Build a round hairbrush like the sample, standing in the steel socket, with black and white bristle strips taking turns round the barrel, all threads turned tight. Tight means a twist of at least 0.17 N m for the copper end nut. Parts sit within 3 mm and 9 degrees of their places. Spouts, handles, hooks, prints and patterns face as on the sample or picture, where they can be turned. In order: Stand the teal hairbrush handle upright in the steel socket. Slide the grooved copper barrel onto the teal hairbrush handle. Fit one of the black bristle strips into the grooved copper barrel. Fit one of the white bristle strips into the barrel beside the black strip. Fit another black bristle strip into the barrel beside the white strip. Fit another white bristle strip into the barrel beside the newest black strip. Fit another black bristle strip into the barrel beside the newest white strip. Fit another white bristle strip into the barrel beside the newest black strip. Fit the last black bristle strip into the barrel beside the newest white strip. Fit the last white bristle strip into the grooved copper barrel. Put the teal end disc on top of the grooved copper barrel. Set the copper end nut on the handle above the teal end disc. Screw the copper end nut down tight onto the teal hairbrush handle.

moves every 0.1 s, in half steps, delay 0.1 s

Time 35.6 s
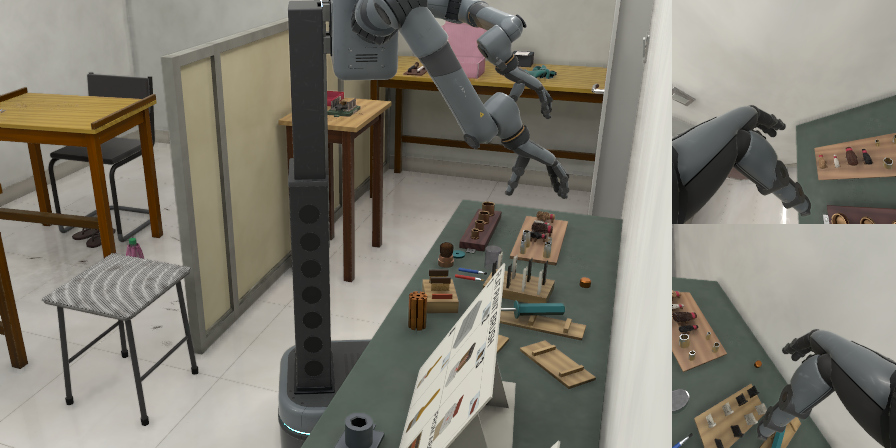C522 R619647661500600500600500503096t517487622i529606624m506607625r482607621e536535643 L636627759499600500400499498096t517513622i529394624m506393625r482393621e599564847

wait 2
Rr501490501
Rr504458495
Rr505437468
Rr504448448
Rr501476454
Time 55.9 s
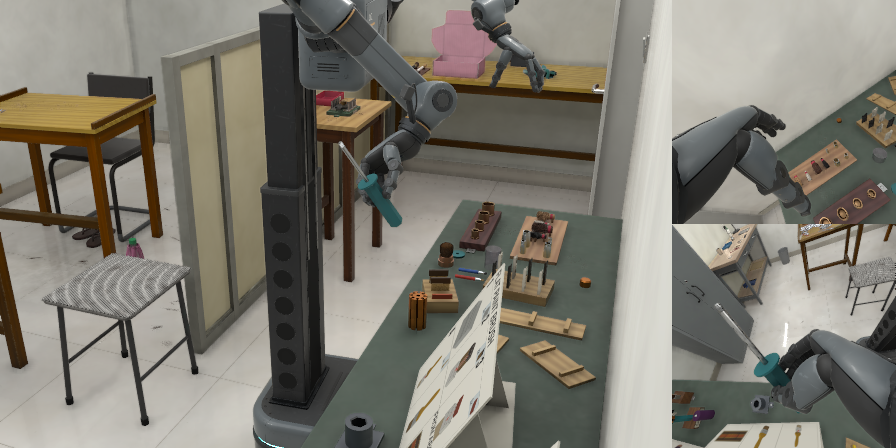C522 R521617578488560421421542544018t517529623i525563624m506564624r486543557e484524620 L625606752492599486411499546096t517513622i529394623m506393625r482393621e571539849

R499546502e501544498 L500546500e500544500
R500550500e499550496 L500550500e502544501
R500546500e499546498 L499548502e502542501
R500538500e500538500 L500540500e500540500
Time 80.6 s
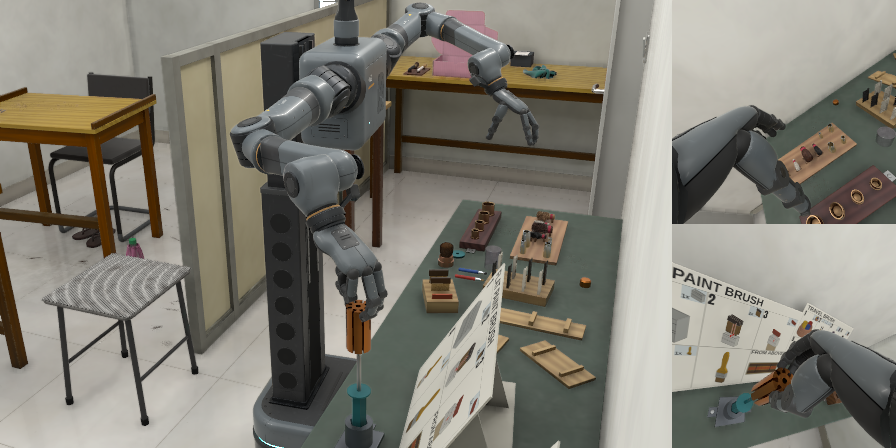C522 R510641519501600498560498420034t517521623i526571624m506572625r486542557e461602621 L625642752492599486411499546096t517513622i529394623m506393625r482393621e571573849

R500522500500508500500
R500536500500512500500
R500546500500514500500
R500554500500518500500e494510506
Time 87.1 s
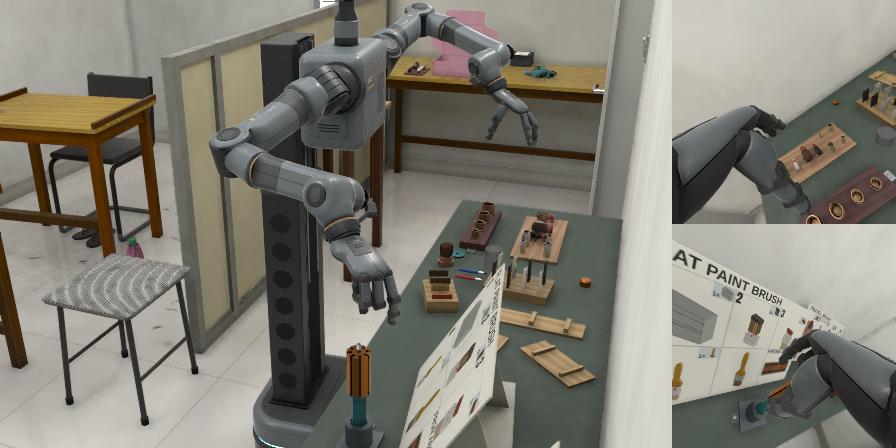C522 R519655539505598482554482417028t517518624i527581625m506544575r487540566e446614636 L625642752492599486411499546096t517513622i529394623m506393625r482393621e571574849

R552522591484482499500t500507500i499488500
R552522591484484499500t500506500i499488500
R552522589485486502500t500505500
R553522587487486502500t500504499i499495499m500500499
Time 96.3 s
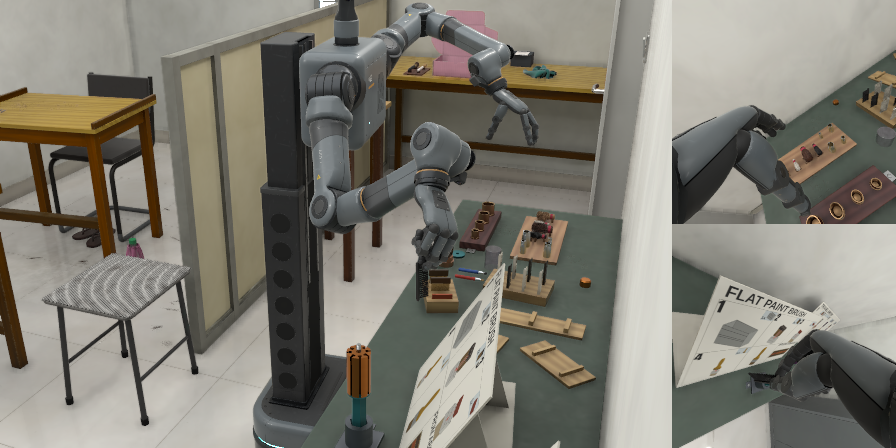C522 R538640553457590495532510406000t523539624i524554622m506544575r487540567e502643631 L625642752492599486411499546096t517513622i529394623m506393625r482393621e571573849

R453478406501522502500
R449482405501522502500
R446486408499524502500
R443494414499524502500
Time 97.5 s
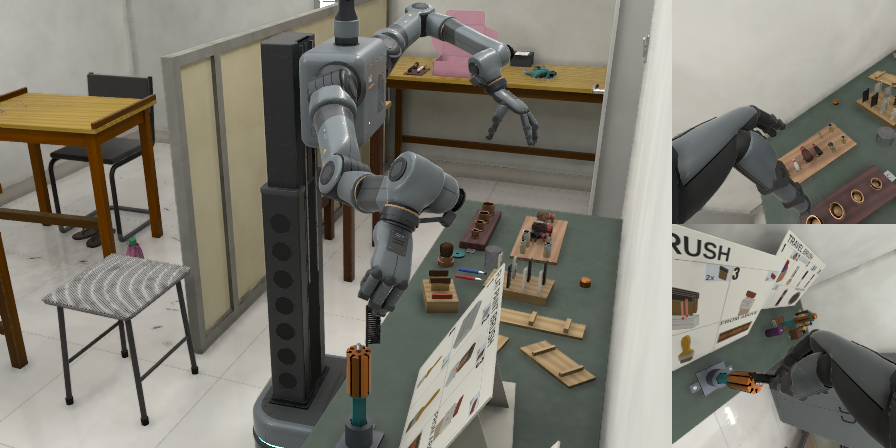C522 R515642519456589511499512401000t523539624i524554622m506544575r487540567e507622617 L625642752492599486411499546096t517513622i529394623m506393625r482393621e571574849

hold
R501506498500502500500
R501510498500504500500
R501512498
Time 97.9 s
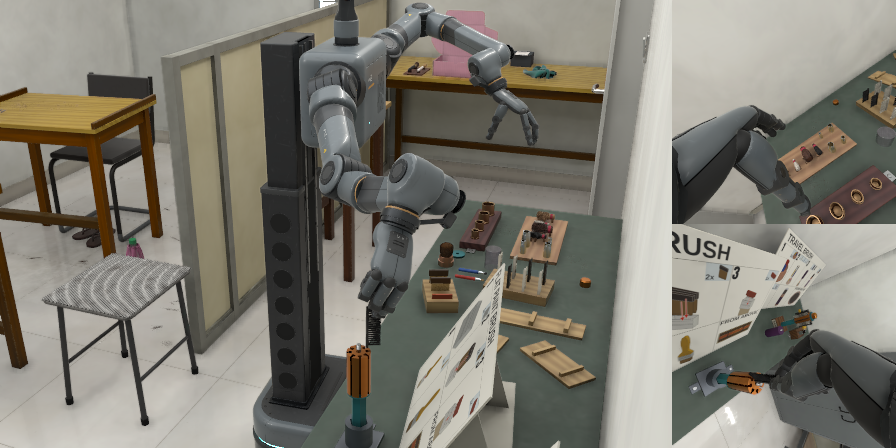C522 R515643519456589512498512401000t523539624i524554622m506544575r487540567e507622617 L625642752492599486411499546096t517513622i529394623m506393625r482393621e571574849

R500512500
R499510502
R500508500
hold
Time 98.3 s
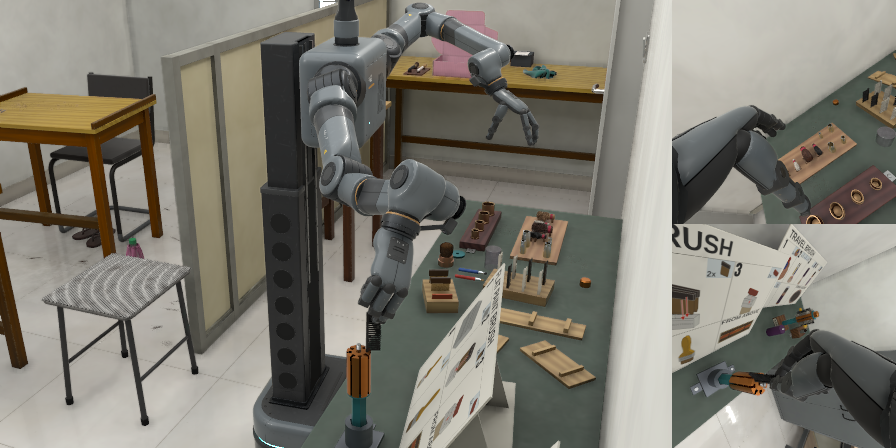C522 R516645519456589512497512401000t523539624i524554622m506544575r487540567e507623617 L625642752492599486411499546096t517513622i529394623m506393625r482393621e571574849

R500502500
hold
hold
hold
R502508501501498502500
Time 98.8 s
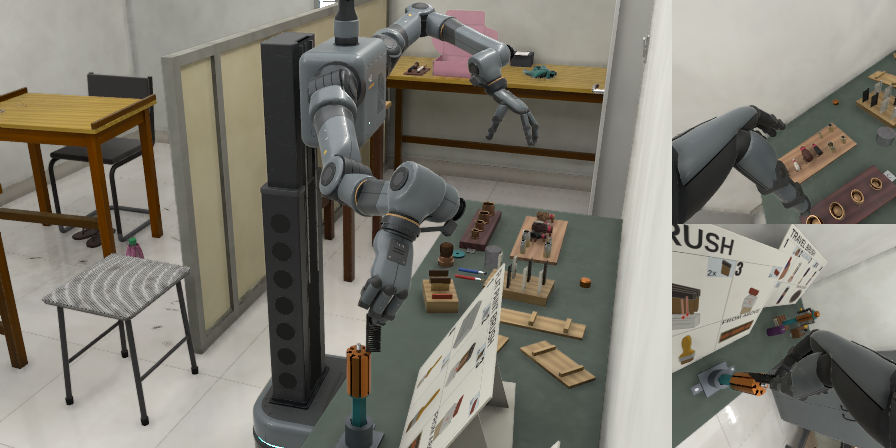C522 R516646519456589512498512401000t523539624i524554622m506544575r487540567e507623617 L625642752492599486411499546096t517513622i529394623m506393625r482393621e571574849

R502516501501494502500
R501518502499486502500
R500516506499480502500
R498514508500476500500e469524512
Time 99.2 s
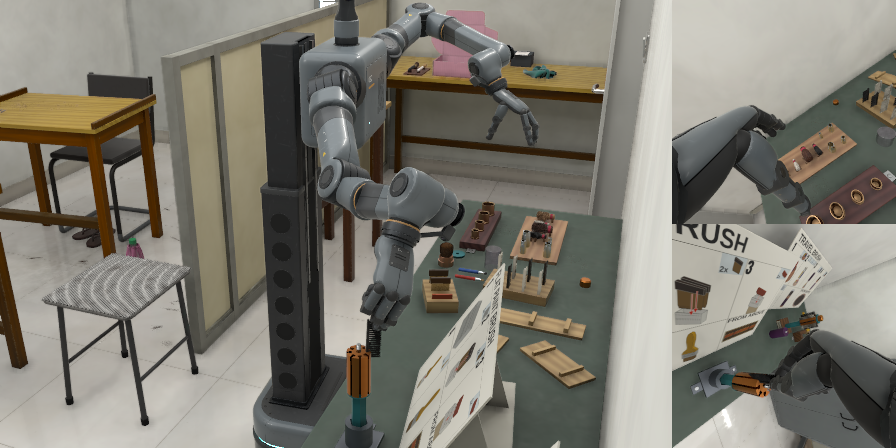C522 R516649519454588509505513401000t523539624i524554622m506544575r487540567e506625618 L625642752492599486411499546096t517513622i529394623m506393625r482393621e571574849

R498514508500476500500e467522511
R498514508500476500500
R498512506500478500500
R499510504500480500500
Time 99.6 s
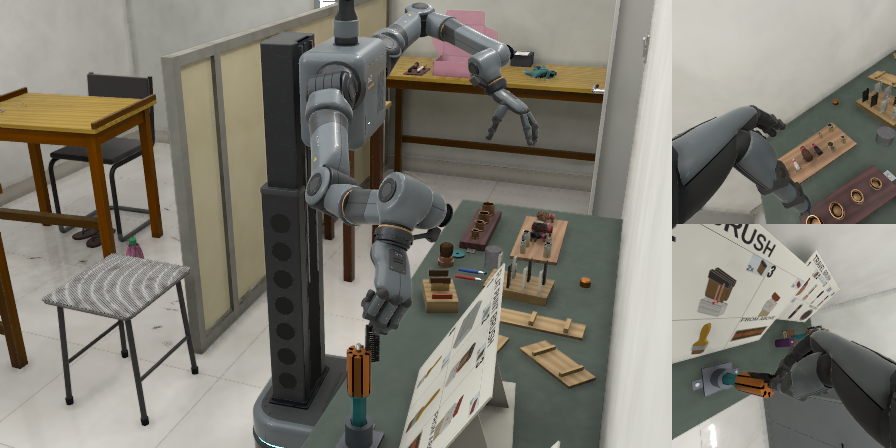C522 R515652520453588499525513404000t523539624i524554622m506544575r487540567e498631621 L625642752492599486411499546096t517513622i529394623m506393625r482393621e571574849

R498512506500480500500
R498512506500478500500
R496512507500476500500
R496512505501478498500
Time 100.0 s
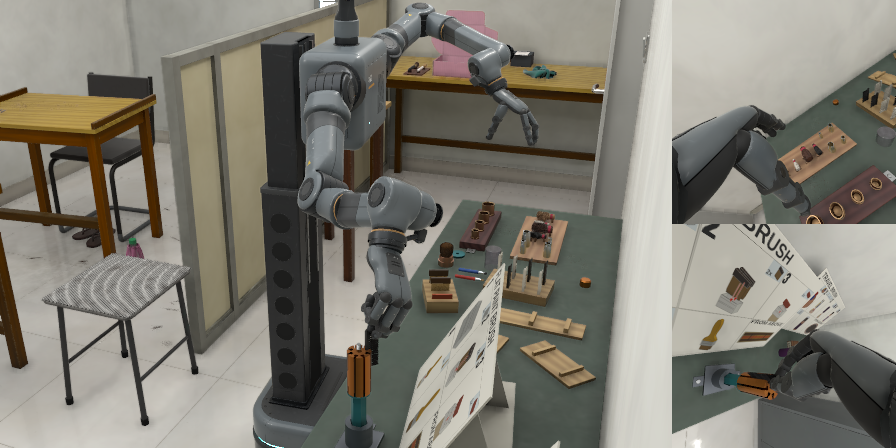C522 R515655521453588491541513409000t523539624i524554622m506544575r487540567e494635624 L625642752492599486411499546096t517513622i529394623m506393625r482393621e571573849

R496512505500480500500
R496512505500478500500
R498512506500478500500
R496512505500478500500
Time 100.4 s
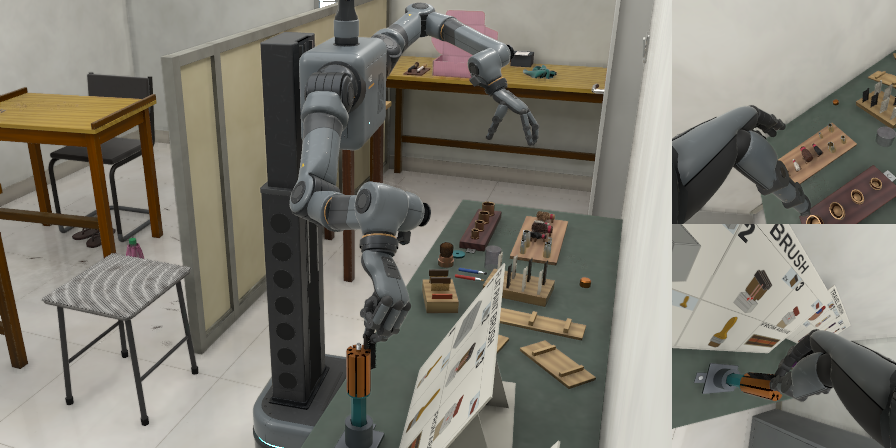C522 R515658522455588484555513418000t523539624i524554622m506544575r487540567e490637627 L625642752492599486411499546096t517513622i529394623m506393625r482393621e571574849

R496512505500478500500
R494514505500474500500
R494516505500474500500
R496518505501482498500
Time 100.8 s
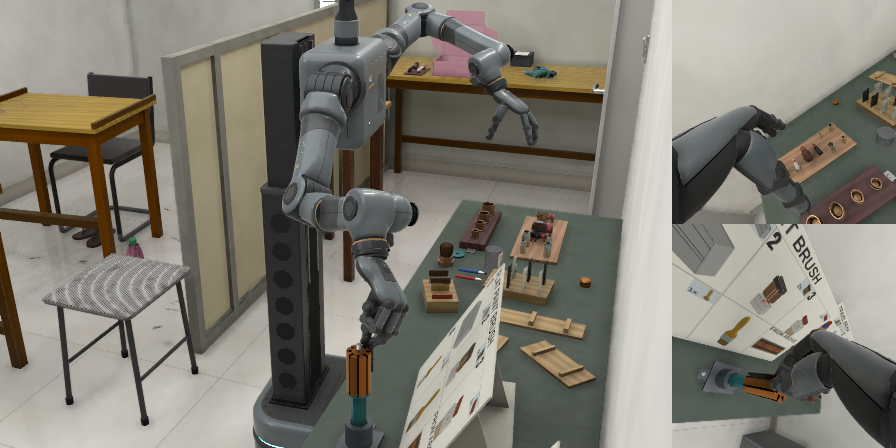C522 R514660523459588476568513428000t523539624i524554622m506544575r487540567e486639628 L625642752492599486411499546096t517513622i529394623m506393625r482393621e571573849

R497520503501490498500
R500512500500496500500
R500504500
hold
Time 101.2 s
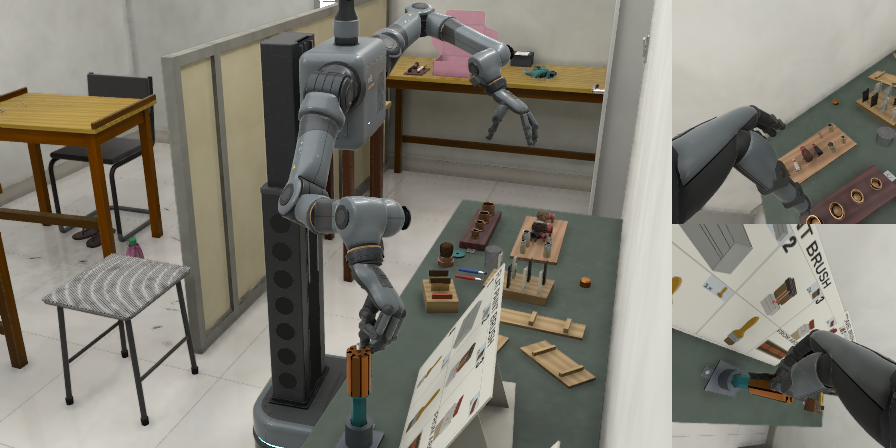C522 R514663523461588474573513433000t523539624i524554622m506544575r487540567e484640630 L625642752492599486411499546096t517513622i529394623m506393625r482393621e571573849

hold
hold
Rt499497500i500502500
hold
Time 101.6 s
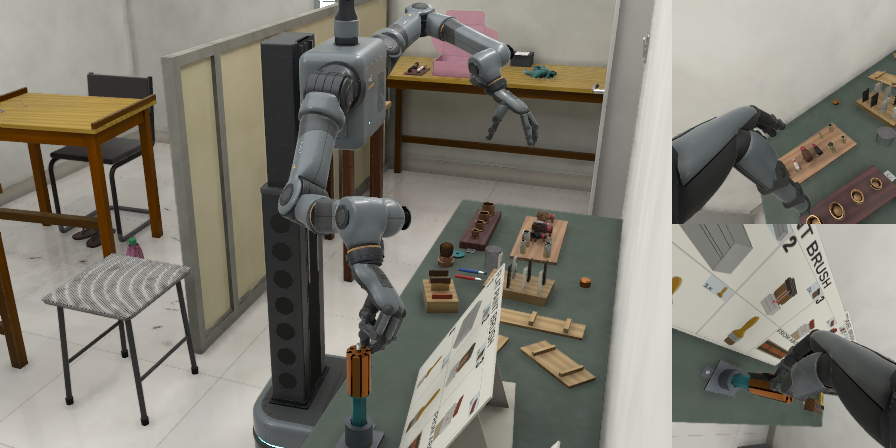C522 R513663523461588474573513432000t523538625i524554622m506544575r487540567e484640630 L625642752492599486411499546096t517513622i529394623m506393625r482393621e571573849

Rt499498499i500502500
Rt499498499i500503500
Rt500499500i500504501
Ri500503501
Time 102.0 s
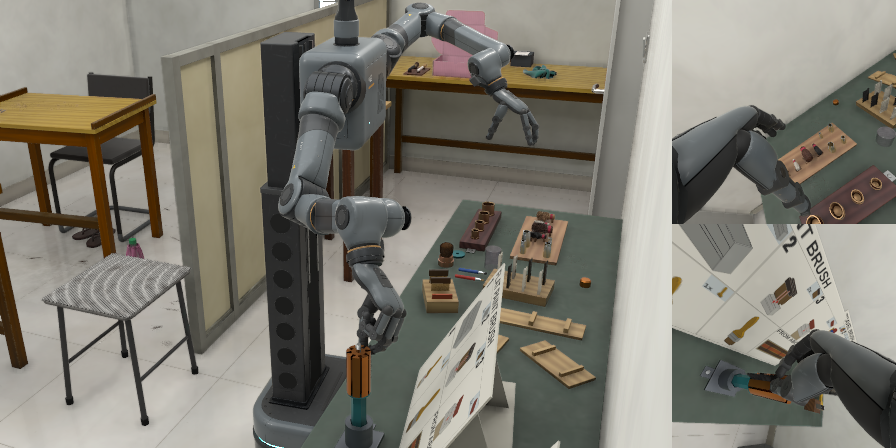C522 R514663523461588474573513432000t522535624i525557622m506544575r487540567e484640630 L625642752492599486411499546096t517513622i529394623m506393625r482393621e571573849

Ri500499500
Ri500498500
Ri500498500
Ri500498500
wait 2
R502494501
R503486503i500500501
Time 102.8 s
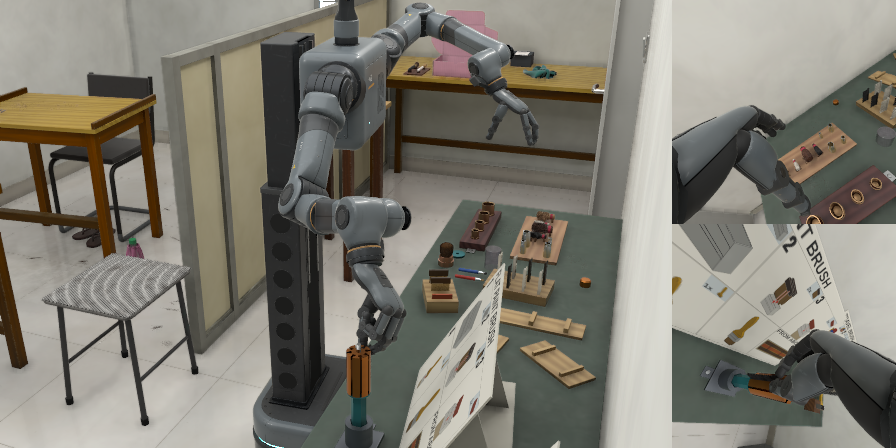C522 R514663523460588474573513432000t523535624i524555622m506544575r487540567e484640630 L625642752492599486411499546096t517513622i529394623m506393625r482393621e571573849

R505474506
R504468507i500501501
R503472505i500502501
R503480503
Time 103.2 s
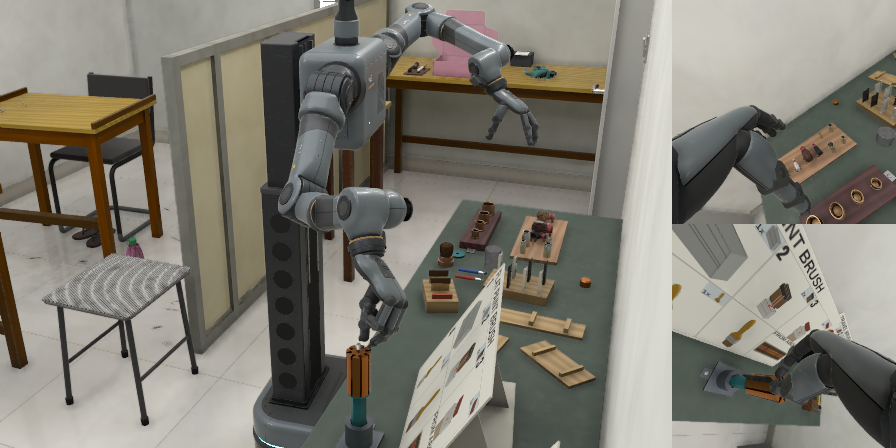C522 R515658524461588474573512432000t523535624i524556623m506544575r487540567e484639629 L625642752492599486411499546096t517513622i529394623m506393625r482393621e571573849

R501490502i500502501
Ri500502501
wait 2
Rt494494499i500504500
Rt494489499i501510500
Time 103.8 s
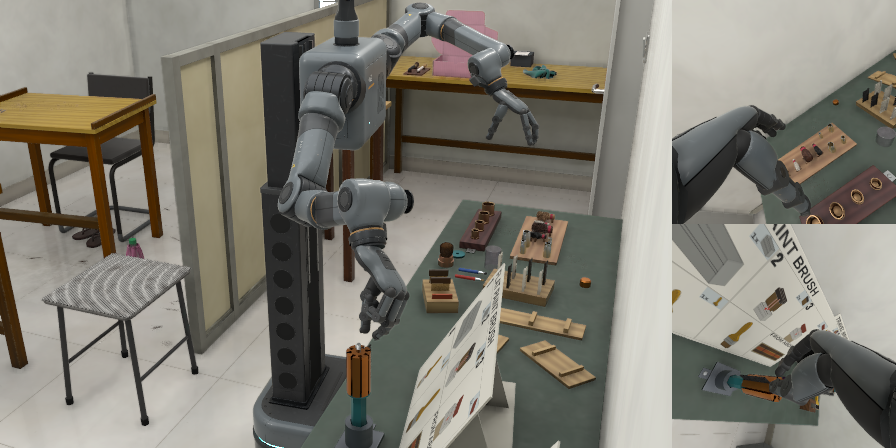C522 R515656525461588474573513432000t523535624i525559625m506544575r487540567e484638629 L625642752492599486411499546096t517513622i529394623m506393625r482393621e571573849

Rt495486499i501514500
Rt498482500i501516500
Rt500481500i502518500
R500500500t500481500i502518500
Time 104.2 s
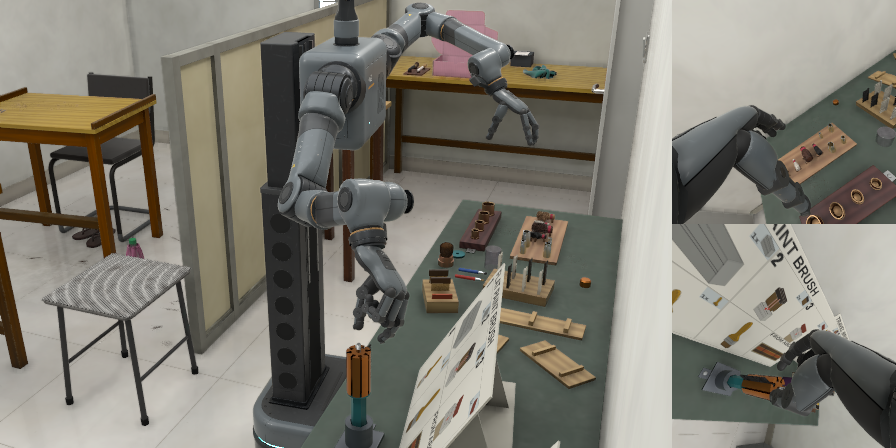C522 R515656525460588474573513432025t517518624i526575625m506544575r487540567e484638629 L625642752492599486411499546096t517513622i529394623m506393625r482393621e571573849

Rt501484500i502516500
Rt500485500i501515501
Rt500486499i501515499
Ri501510498
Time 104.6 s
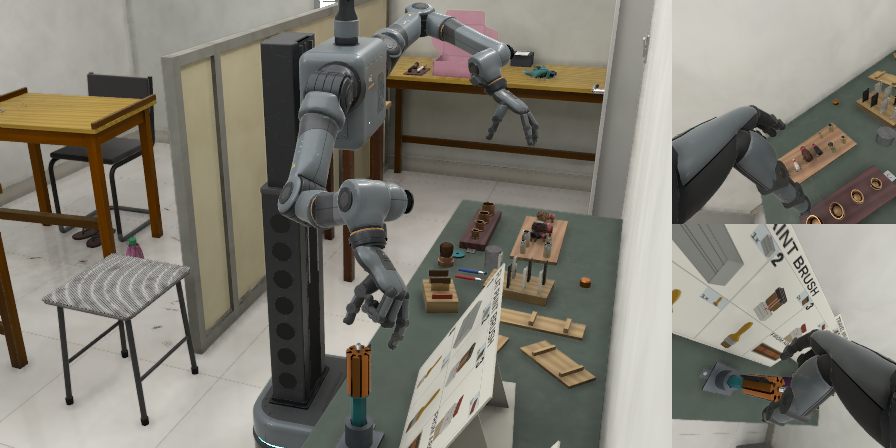C522 R515656525460588474573513432053t517499624i528595626m506544575r487540567e484638629 L625642752492599486411499546096t517513622i529394623m506393625r482393621e571573849

Rt500493498
Rt500496499
hold
hold
